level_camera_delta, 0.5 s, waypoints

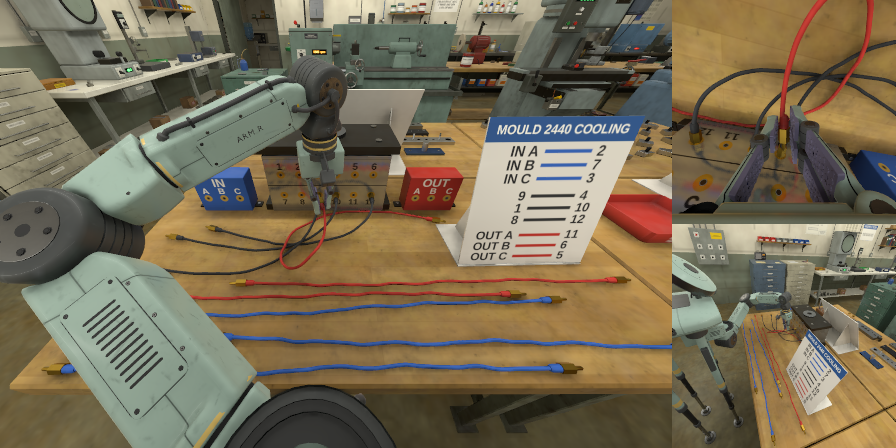R -34 311 432, -3 99 15, -97 1 -22, 14. Base. Head -14 41. Camera 405, 0 66 75, 100 0 0

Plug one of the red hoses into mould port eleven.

R582521528503525501486 B500500500 E500499
